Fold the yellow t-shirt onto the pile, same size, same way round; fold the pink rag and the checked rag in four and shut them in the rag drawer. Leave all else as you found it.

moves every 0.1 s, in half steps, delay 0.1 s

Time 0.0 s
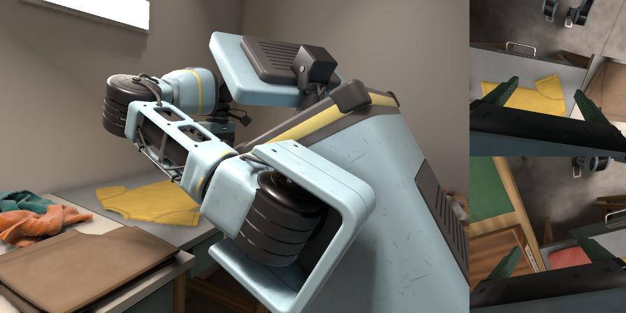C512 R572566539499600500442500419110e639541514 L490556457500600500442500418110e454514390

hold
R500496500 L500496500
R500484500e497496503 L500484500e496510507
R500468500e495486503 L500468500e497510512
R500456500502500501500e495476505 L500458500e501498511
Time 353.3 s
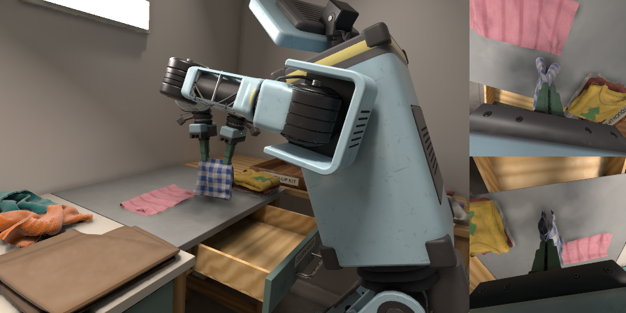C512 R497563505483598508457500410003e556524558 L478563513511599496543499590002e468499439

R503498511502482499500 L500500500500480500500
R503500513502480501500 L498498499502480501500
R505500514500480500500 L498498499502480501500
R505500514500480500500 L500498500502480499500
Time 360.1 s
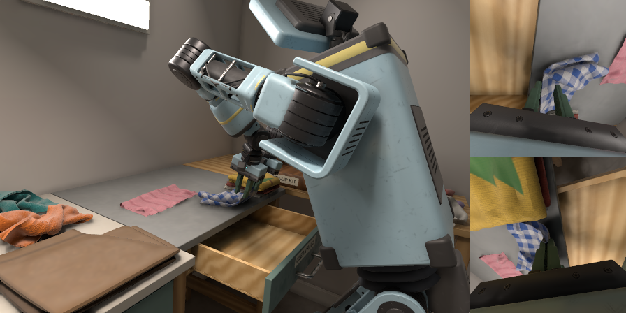C512 R522587513469595499580526446003e591535572 L511587496484596524420473554025e474488443

R500498500 L504468493e501472488
R500496500 L501464490e504468486
R498490501499500498500 L495464486497500497500
R494486500497500495500 L488466482494500492500
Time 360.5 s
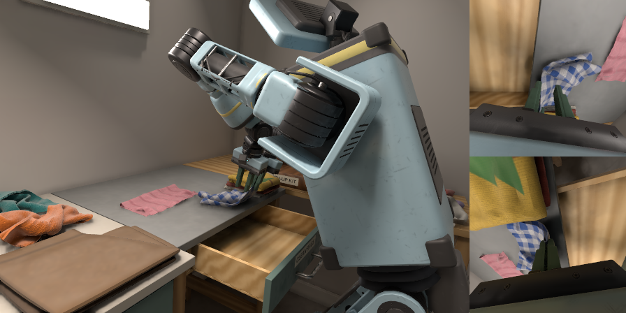C512 R522586513469595499580526446003e591534572 L511580494484596524420474554025e474483440

R488478497496500493500 L477470477493498488500
R483466495496500491500 L467468468493498488500
R477458494496500491500 L459470460493500486500
R473450491496500491500 L450472454492500485500
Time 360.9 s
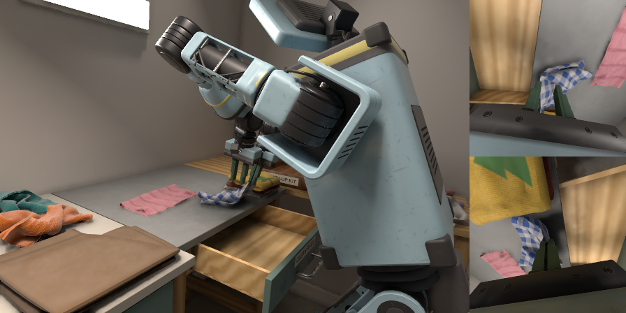C512 R519580513475597496582519446003e588532572 L506573489492598519418483554025e469479430

R472446490496500491500 L449476451491498487500
R472446488496500491500 L450476454492498490500e474498427
R472446488496500491500 L450478454494500492500e480496428
R471442486496500491500 L447480451493500496500e484496429
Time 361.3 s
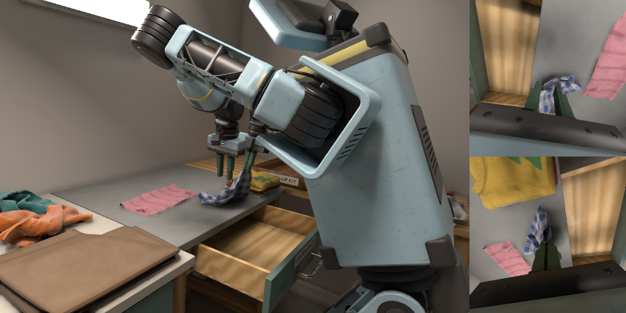C512 R514569510481598493583512445003e578526570 L496568478501599514416494554025e461479413

R469440485496500493500 L446482448494500498500e486498428
R467440483496498493500 L446484448494500498500e488502428
R468438481496498493500 L445484450496500499500e492504430
R468438479496500493500 L447486451494500498500e493506432
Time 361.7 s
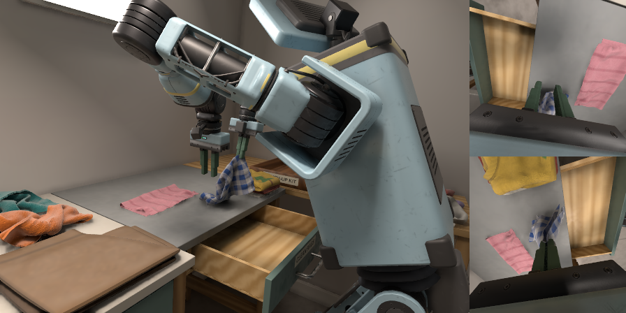C512 R507556507487599490584505446003e569519567 L484564467504599510416498554025e458479397

R468440479498500493500 L447486451494500498500e498508439
R469442477498500493500 L449488451496500499500e501504440
R470446473 L451492452496500501500e499516442
R470446471 L452492454495500503500e496530445
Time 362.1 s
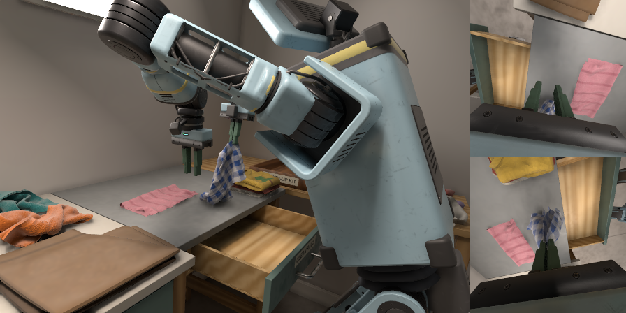C512 R500543502493599488584500445003e559512561 L473561456505600507416500555025e458480383

R470450471 L456494457495500503500
R470452471 L457494459495500503500
R472456472e471464469 L460494462495500503500
R474460474 L464496465495500503500
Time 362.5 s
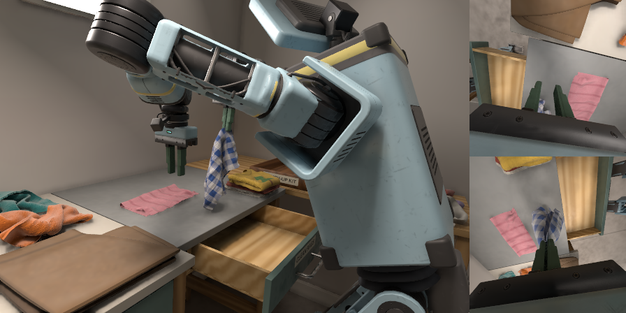C512 R494532495493599488584500445003e551505555 L463560447503600503416501555025e458485372

R478464475e480468474 L467496468497500503500
R478468475e484460475 L470498471497500503500e501520471
R480470476e488458476 L474498474497500503500e500524477
R484476481e487474478 L479500478
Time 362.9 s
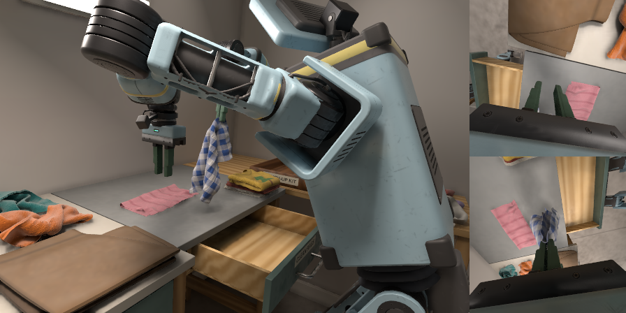C512 R489524490493599488584500445003e546497549 L457559441501600501416500555025e459488365

R489482487e492486485 L485498486498500501500
L493500494
hold
hold
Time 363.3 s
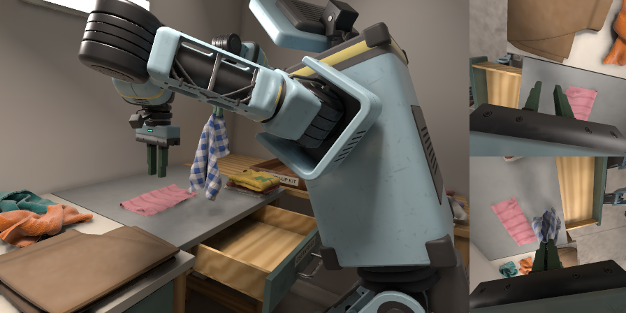C512 R487521488493599488584500445003e545493545 L454559438500600500416500555025e459490363

hold
hold
hold
hold
